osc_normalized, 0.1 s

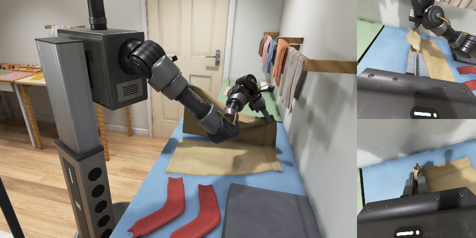R 584 -529 947, 28 -55 -79, -89 -45 0, 8. L 402 -184 1077, 42 -81 -41, -89 -45 -1, 3. Base. Camera -454 -874 1410, 67 61 -42, 67 -74 0

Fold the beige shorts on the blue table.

[-0.041, -0.022, 0.002, 0.005, -0.014, -0.002, 0.92, -0.089, -0.044, -0.001, 0.000, -0.010, 0.004, 0.96, 0.000, 0.000, 0.000]
